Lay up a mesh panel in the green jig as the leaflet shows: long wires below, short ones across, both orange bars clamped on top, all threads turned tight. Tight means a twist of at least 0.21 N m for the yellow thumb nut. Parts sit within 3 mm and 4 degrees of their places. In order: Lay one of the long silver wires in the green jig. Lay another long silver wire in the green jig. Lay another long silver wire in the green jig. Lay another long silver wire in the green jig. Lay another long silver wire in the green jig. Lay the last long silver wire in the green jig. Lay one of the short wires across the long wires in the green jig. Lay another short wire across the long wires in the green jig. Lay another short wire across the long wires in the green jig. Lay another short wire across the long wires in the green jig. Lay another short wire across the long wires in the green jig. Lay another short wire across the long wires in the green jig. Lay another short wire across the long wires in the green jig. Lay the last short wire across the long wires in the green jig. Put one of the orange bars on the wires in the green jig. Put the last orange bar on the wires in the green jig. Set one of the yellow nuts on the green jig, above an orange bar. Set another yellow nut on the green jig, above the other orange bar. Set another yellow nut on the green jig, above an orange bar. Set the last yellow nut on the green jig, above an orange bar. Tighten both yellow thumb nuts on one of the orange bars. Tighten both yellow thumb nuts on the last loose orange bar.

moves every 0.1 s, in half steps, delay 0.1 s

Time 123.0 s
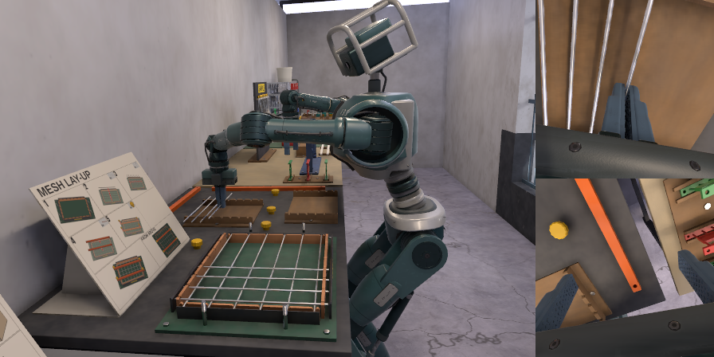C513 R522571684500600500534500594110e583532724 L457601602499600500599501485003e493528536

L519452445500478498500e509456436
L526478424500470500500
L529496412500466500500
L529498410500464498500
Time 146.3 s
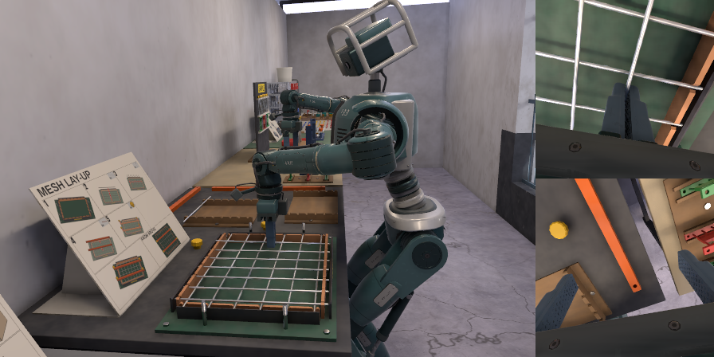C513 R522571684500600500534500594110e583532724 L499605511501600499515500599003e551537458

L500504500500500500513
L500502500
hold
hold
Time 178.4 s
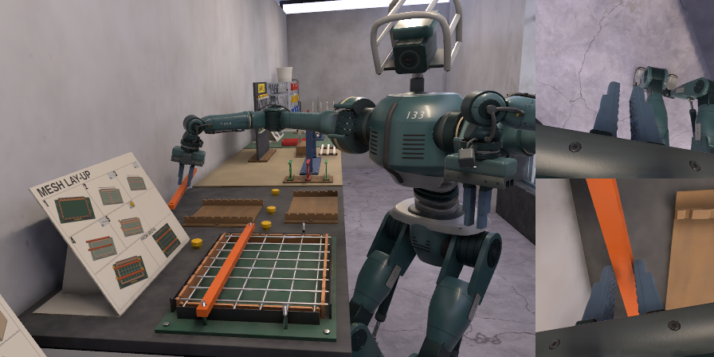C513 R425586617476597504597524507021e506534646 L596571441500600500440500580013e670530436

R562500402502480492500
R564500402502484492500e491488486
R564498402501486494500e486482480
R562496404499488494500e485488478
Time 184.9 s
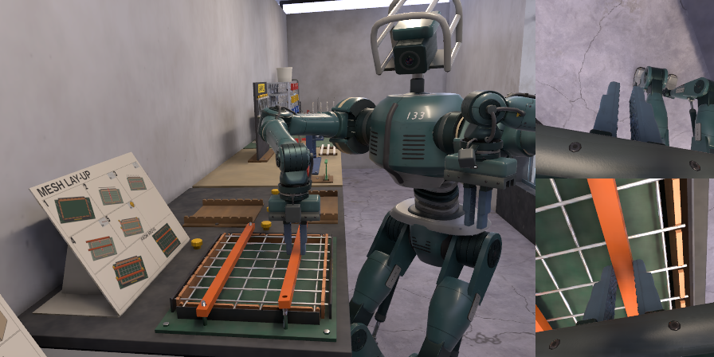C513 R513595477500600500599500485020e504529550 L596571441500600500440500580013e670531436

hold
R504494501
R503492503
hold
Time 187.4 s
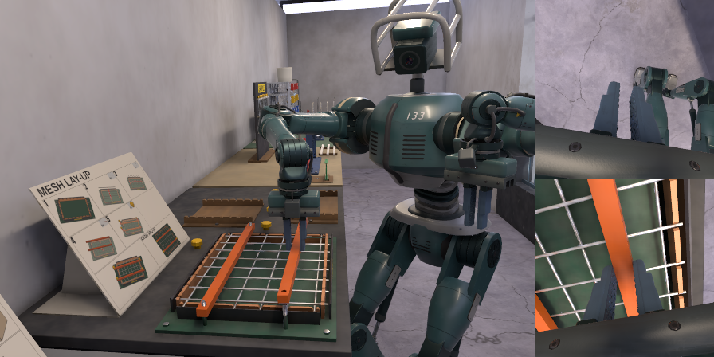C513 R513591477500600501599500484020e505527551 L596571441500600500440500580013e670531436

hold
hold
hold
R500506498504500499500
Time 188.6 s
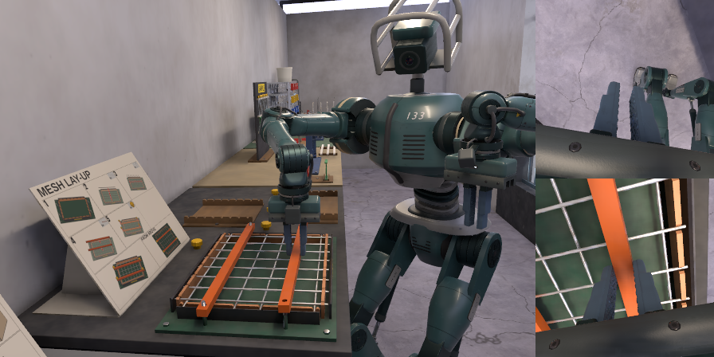C513 R513595477500600503599500484020e506530549 L596571441500600500440500580013e670531436

R500504500
R500512500
R500516500
R500514500
hold
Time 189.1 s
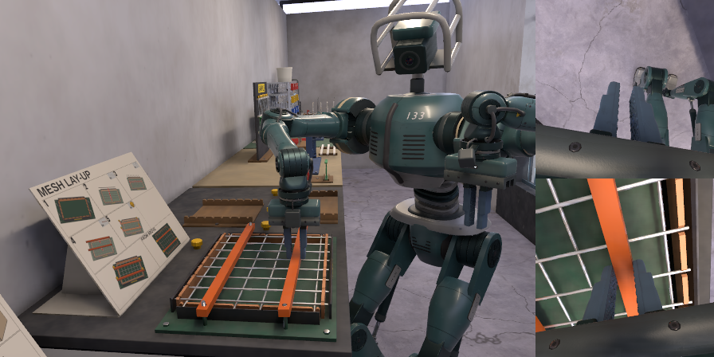C513 R513598477501600503599500484020e506531549 L596571441500600500440500580013e670531436

R500502500500498500514
hold
hold
hold
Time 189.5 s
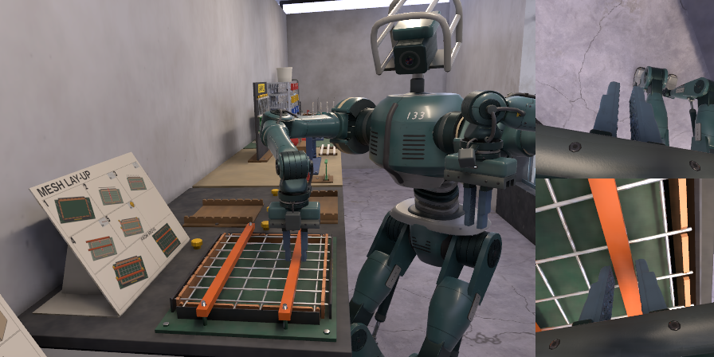C513 R513599477500600503599500485029e506531548 L596571441500600500440500580013e670531436

hold
hold
R500478500 L476502505500500500539
R499456506 L450506511
R493446531 L422510517
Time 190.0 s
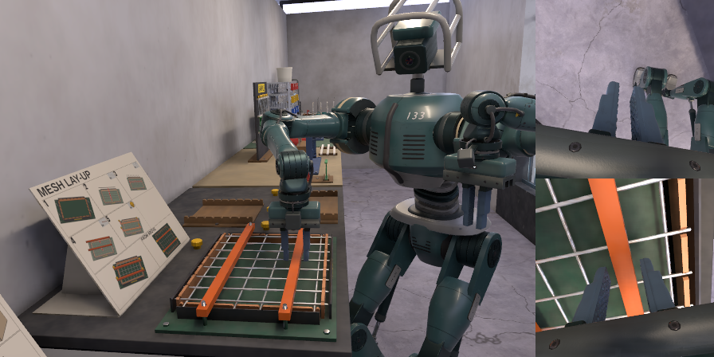C513 R513596477500600503599500485034e505529549 L593571442500600500440500580023e665528434

R488448561 L403514518500502500500e405456476
R482458584 L393514520e393456481
R481474598 L392514522
R482482603500502500500 L392514522
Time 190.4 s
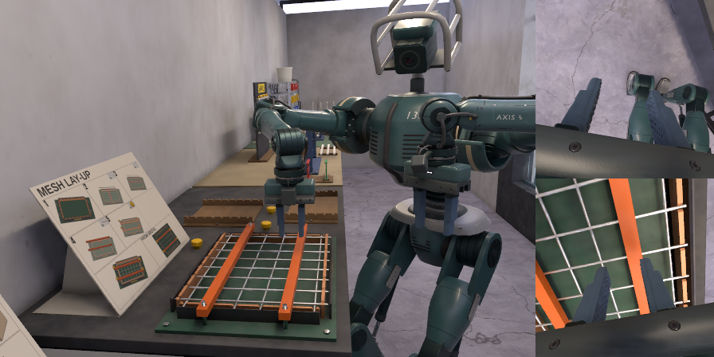C513 R510586491500600503599500485034e497522565 L572574446501600500440500580052e642520430

R480482602 L392514522500502502500
R480482602500500500500 L392514522
R480482604 L392514522e393494518
R480482604500500498500 L390514521e395494527
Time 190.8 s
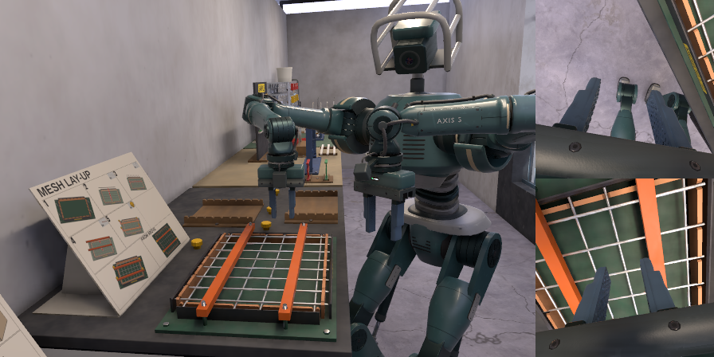C513 R506582513499600502599501484034e491520588 L549578451501600500441500581052e618518432

R480482602 L393514520500502502500e398500533
R481482600 L393516520
R480482602500500500500e514500608 L393514520
R481482600 L395514520
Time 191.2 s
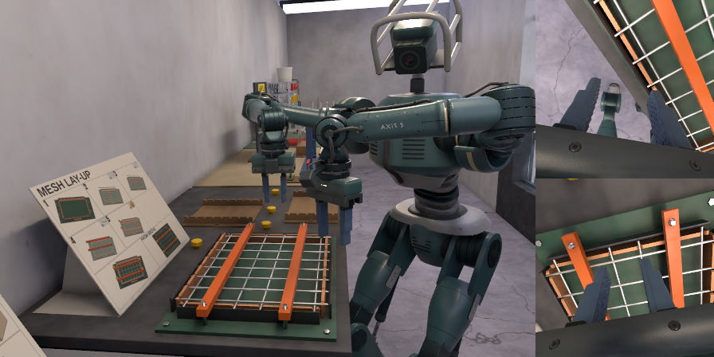C513 R501578534500600501599500484034e492520611 L526581455501600500442500581052e596519441

R482482603 L397512519500502502500
R481482600 L416510515
R480482602500500500500 L442508511
R481482600 L470504503
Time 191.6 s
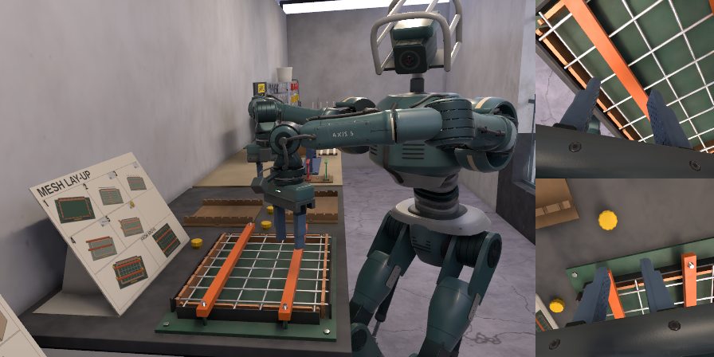C513 R497574556500600500599500484034e499525634 L506584459500600500442500582052e580524452

R482482594
R484486576
R490492553
R494496525500500500500
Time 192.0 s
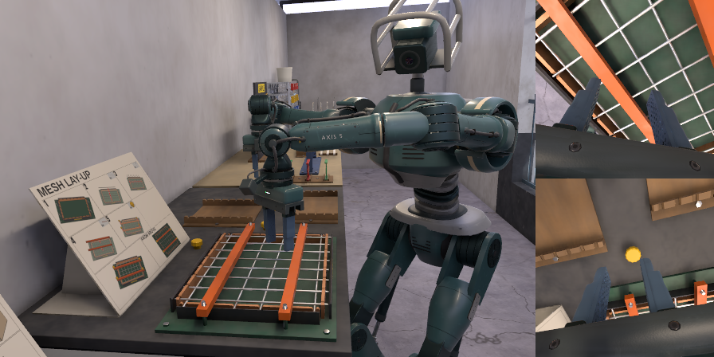C513 R494571575500600500599500484034e508531648 L504584460500600500442500582052e579524453

hold
hold
hold
hold
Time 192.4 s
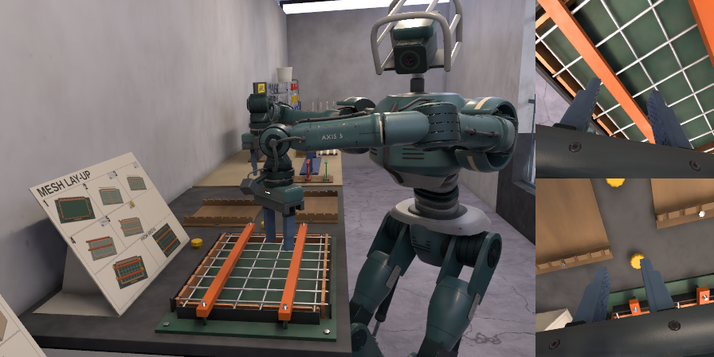C513 R493570577500600500599500484034e509531649 L504584459500600500442500582052e579524453

B500500499
B502500493
B505500481
B508500467
R498500501 B511499454
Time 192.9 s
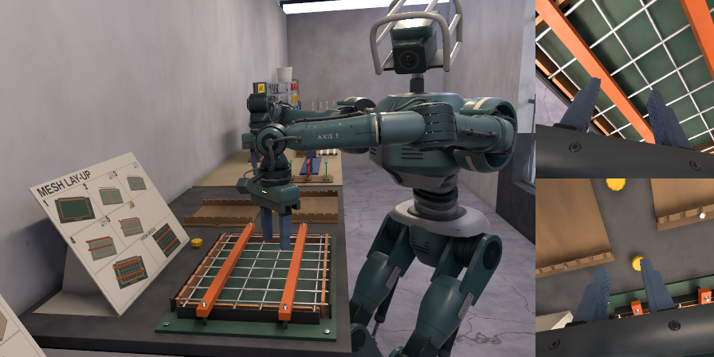C513 R493570580500600500598500481034e512531653 L499584463500600500445500584052e572524454

L500500502 B514499444
B516499435
B517499430
B518499426
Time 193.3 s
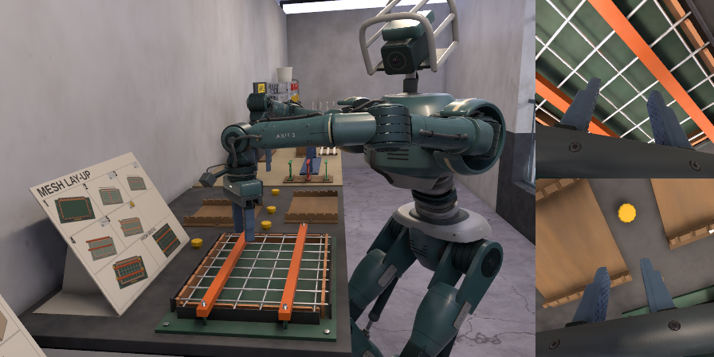C513 R493570597500600500593500464034e526531666 L479584481500600500461500592052e547524460

B518499425
B518499426
B516499432
B515499438
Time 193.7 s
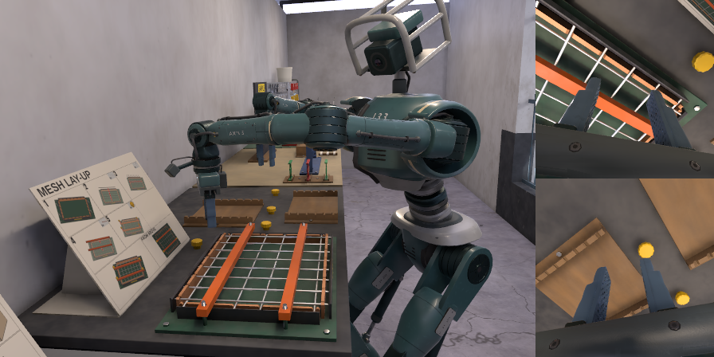C513 R498570618500600500583500444034e545531678 L458584508500600500482500598052e521524472

B512500448
B510500458
B507500472
B503500486
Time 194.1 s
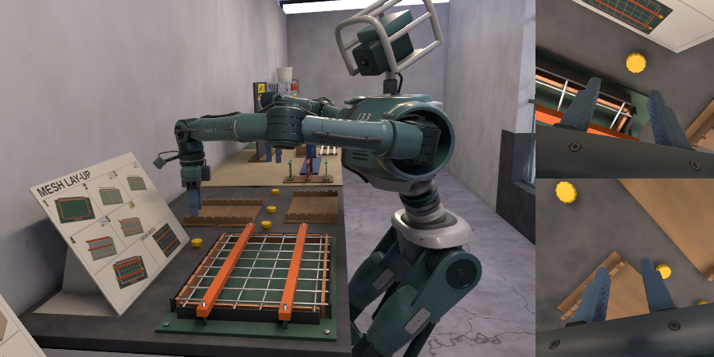C513 R504570631500600500574500432034e557531683 L448584528500600500497500600052e506524482

hold
hold
hold
hold
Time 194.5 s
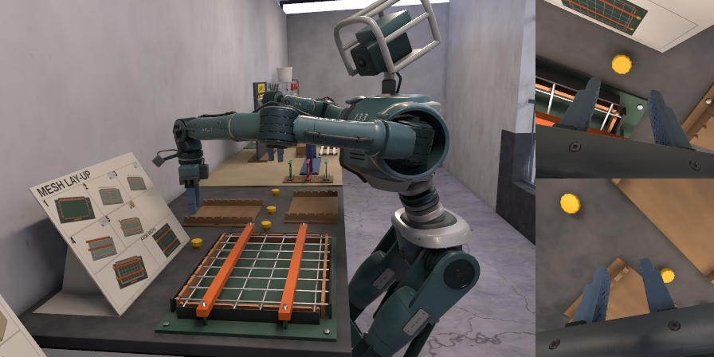C513 R505570633500600500573500431034e558531683 L448584530500600500499500600052e506524482

hold
L500502500
L499516498
L499530498
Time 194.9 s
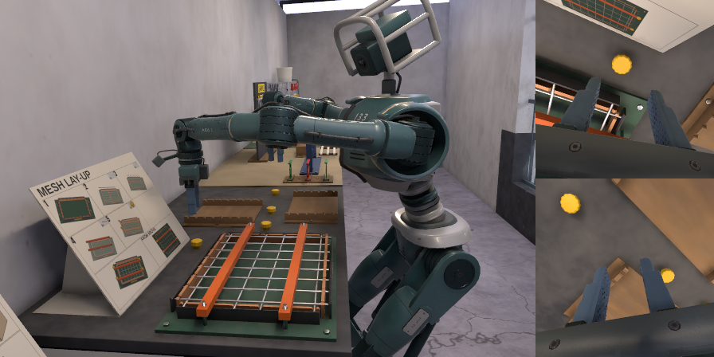C513 R505570633500600500573500431034e558531683 L447585530500600500499500600052e506525482

L499534498
L499530498
L499520498
hold
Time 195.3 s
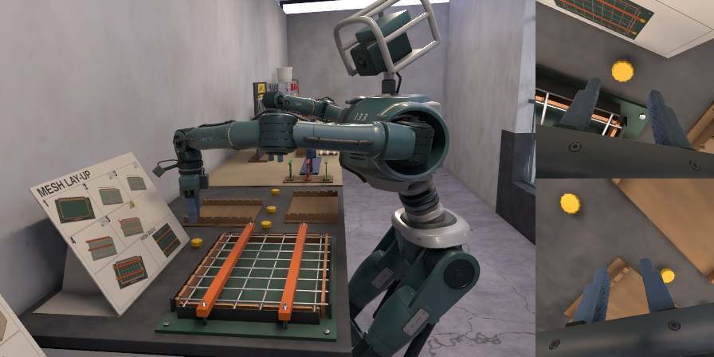C513 R505570633500600500573500431034e558531683 L447592529500600500499500600052e505528482

hold
hold
L500516498500500500494
L500532498
L500546498
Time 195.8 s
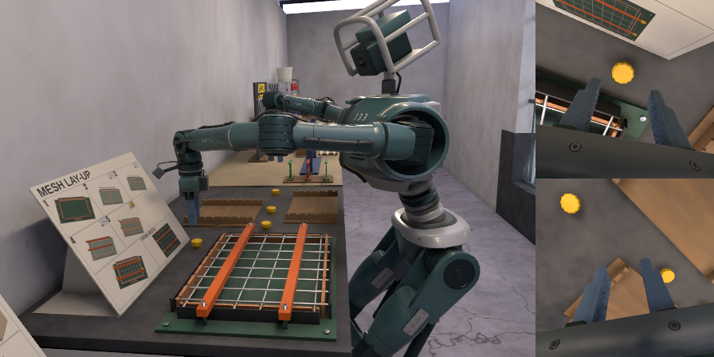C513 R505570633500600500573500431034e558531683 L447594529500600500499500600046e505530481

L500550498
L500550498
L500542500e499514506
L500534500
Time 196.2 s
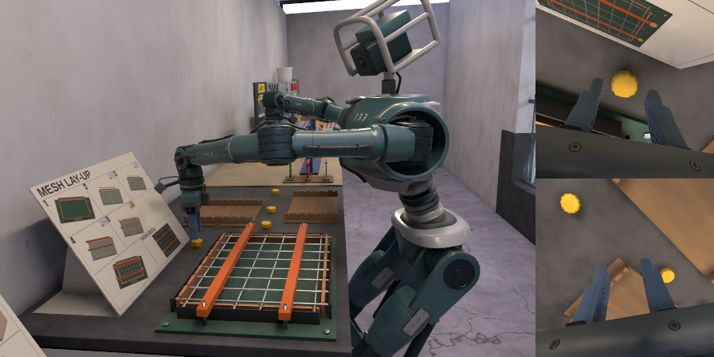C513 R505570633500600500573500431034e558531683 L447604529500600500498500600046e505535482

L500526500
L500516500
hold
hold
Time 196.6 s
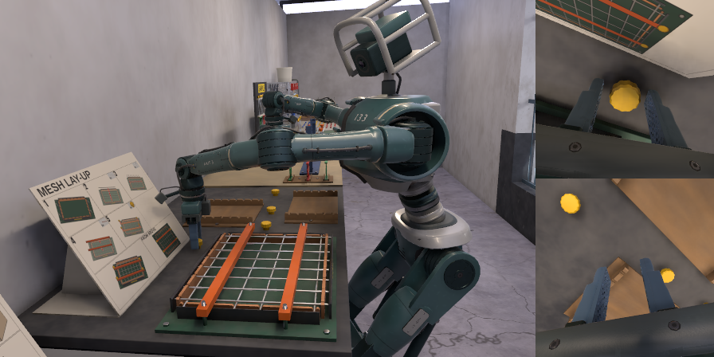C513 R505570633500600500573500431034e558531683 L447609529500600500499500600046e505537482

hold
L500500500500500500460
L500500500500500500460
L500500500500500500460
L500500500500500500467
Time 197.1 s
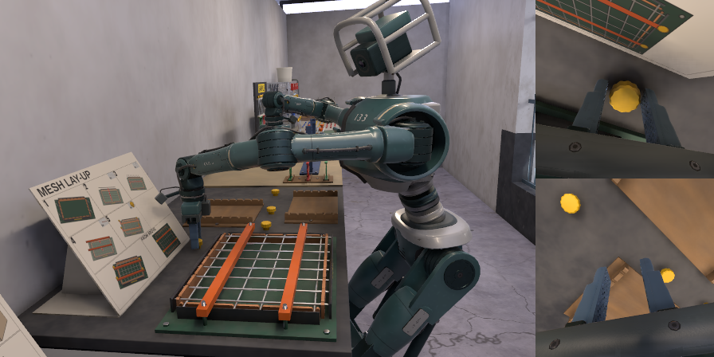C513 R505570633500600500573500431034e558531683 L447609529500600500499500600032e505537483

hold
hold
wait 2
L500476500
L500448498
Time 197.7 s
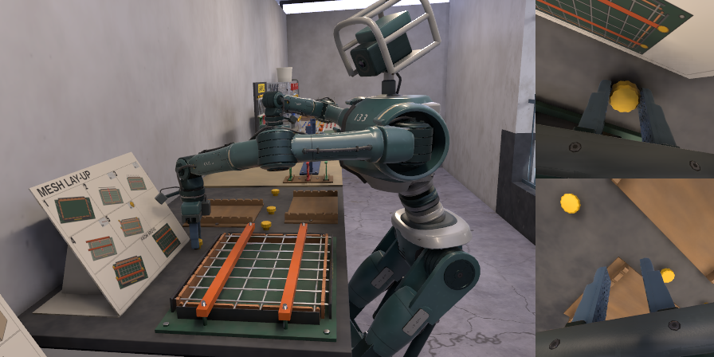C513 R505570633500600500573500431034e558531683 L447609529500600500499500600031e505537483

L502418492
L505406479
L510420449e515450452
L515448419
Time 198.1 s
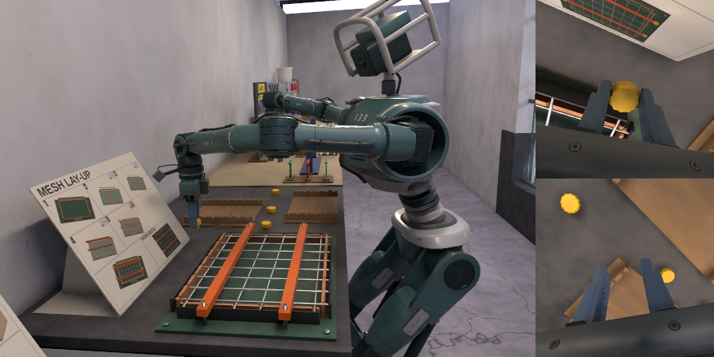C513 R505570633500600500573500431034e558531683 L448590523499600500499500600031e507526476

L518476397
L519494392
L520502390
L519504392e540498427
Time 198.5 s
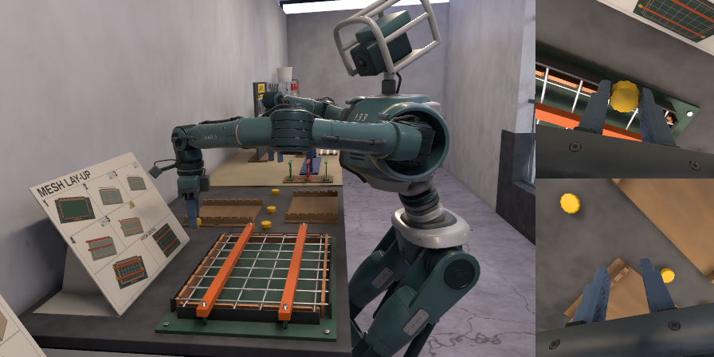C513 R505570633500600500573500431034e558531683 L452587503499600500499500600031e512524462

L519504392e542494434
L519502392
L520504390
L520504390
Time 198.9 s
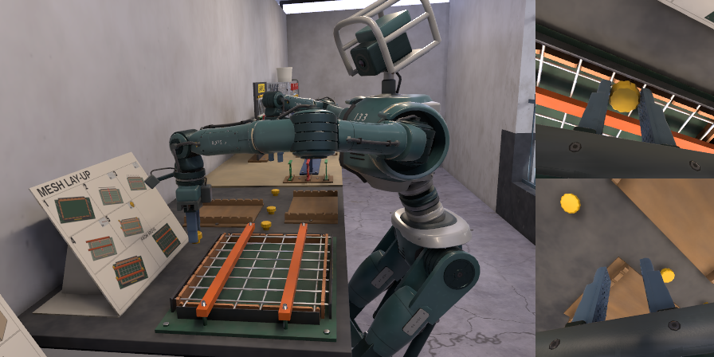C513 R505570633500600500573500431034e558531683 L457588477500600500499500600031e524525443

L519504392
L519504392e543506459
L519504392e541502464
L517502391e540504468
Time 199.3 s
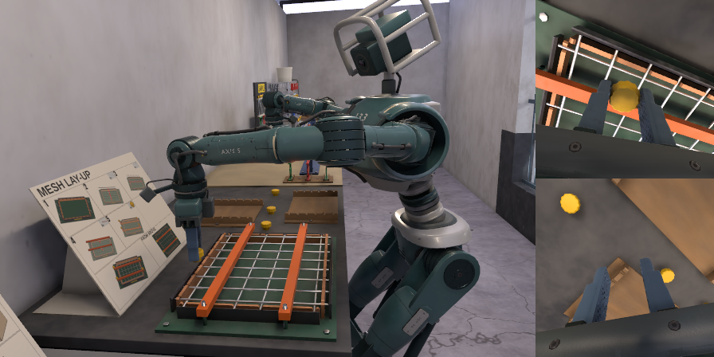C513 R505570633500600500573500431034e558531683 L461588453500600500499500600031e534527433

L517502391e535508473
L518502397e530508478
L515502417e524504485
L510502441
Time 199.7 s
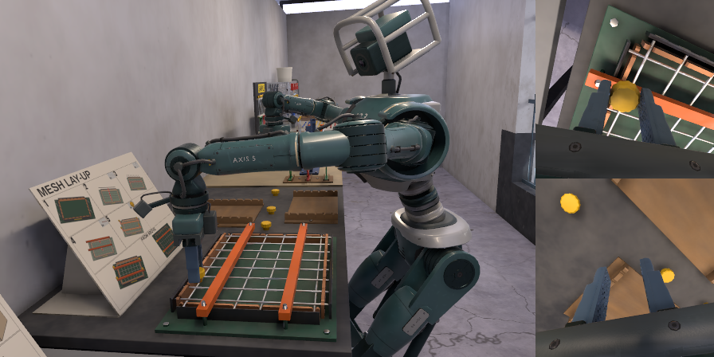C513 R505570633500600500573500431034e558531683 L465589431500600500499500600031e540528429

L505500468
L502500490
hold
L500500502500502500500
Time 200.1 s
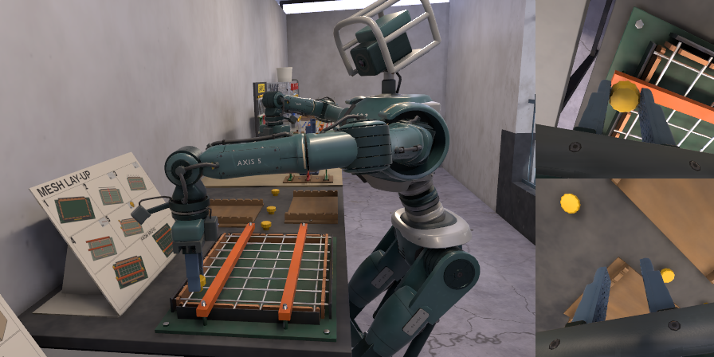C513 R505570633500600500573500431034e558531683 L466589427500600500498500600031e541529428

hold
L500500500500500500500
L500502500
L506516501
L514530501
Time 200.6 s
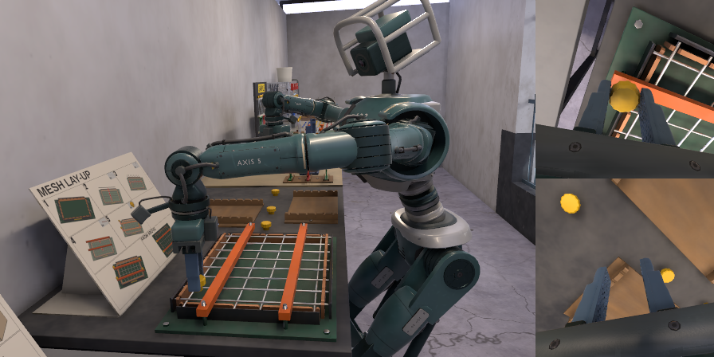C513 R505570633500600500573500431034e558531683 L465589428500600500499500600031e541529428

L512530501
L506522501
L502514500
L500512500
